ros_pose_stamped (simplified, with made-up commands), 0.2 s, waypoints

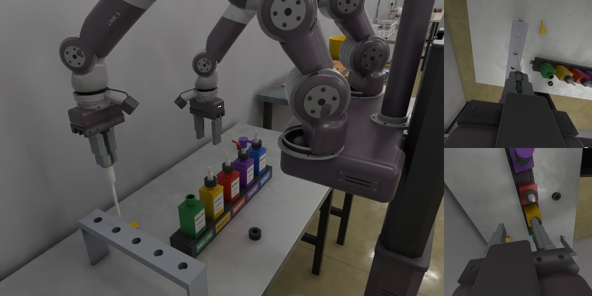R 410 71 269, 0 0 -100, -100 10 0, 56. L 434 408 353, 1 0 -100, 1 -100 0, 14. Base. Camera -121 768 688, 50 -73 -46, -83 -56 -3
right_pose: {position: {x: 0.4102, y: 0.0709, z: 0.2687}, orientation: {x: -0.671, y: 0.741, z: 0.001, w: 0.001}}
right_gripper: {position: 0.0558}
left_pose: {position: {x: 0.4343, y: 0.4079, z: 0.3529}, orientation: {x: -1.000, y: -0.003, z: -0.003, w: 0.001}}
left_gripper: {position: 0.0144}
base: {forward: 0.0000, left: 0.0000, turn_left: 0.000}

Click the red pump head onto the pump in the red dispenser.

right_pose: {position: {x: 0.4374, y: 0.0268, z: 0.2538}, orientation: {x: -0.718, y: 0.696, z: 0.001, w: 0.000}}
left_pose: {position: {x: 0.4216, y: 0.3759, z: 0.3698}, orientation: {x: -1.000, y: -0.003, z: -0.001, w: -0.001}}
left_gripper: {position: 0.0001}
